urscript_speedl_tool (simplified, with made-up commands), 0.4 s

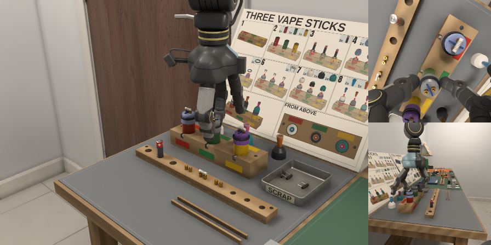R 49 371 795, -1 100 1, 36 0 93, 33, tips 0 -29 176, 30 102 172, 0 27 178, -30 106 171. Camera 448, -1 42 91, 100 3 0

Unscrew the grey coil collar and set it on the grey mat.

speedl(in_tool([-0.001, -0.001, -0.002, 0.00, -0.02, 1.81]), a=5)
rq_move(185)
set_thumb([0.000, -0.006, 0.000])
set_index([0.000, 0.052, -0.033])
set_middle([0.000, 0.006, 0.000])
set_ring([0.000, 0.042, -0.031])
